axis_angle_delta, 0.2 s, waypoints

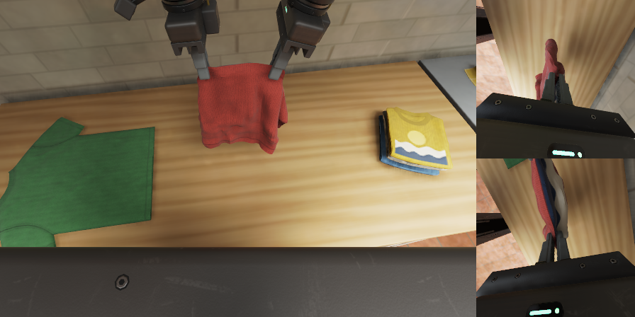R 480 -70 347, 0 24 -97, 100 0 0, 7. L 480 66 346, 0 -10 -99, 100 0 0, 6. Base. Head 0 60. Camera 117 1 638, 50 0 -87, 0 -100 0

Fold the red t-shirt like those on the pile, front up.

right position: -0.1 -0.1 0.1; rotation: 0.41 -0.28 0.87 0.1; gripper: 0.6
left position: 0.0 0.0 0.0; gripper: 0.5
base: 0.0 0.0 -4.5
head: -0.2 -0.1
